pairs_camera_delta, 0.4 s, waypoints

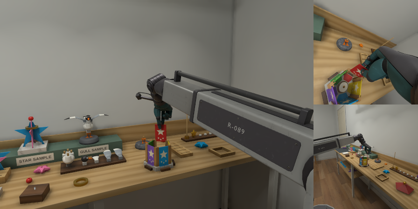R 16 100 962, 2 99 13, 22 -13 97, 0, tips 16 40 122, 24 53 121, 7 54 123, -8 29 65, -17 31 56. Base. Camera 1216, -2 -99 -15

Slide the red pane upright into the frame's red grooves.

position x=+1 y=+52 z=+8 rotation rx=+0.0 ry=+0.5 rz=+0.0 grip=+1 thumb thumb_x=+2 thumb_y=+14 thumb_z=-5 index index_x=-2 index_y=-7 index_z=-3 middle middle_x=-1 middle_y=-8 middle_z=-4 ring ring_x=+0 ring_y=+0 ring_z=-1 little little_x=+0 little_y=+0 little_z=+1 | base forward=+0 left=+0 turn_left=+0.0
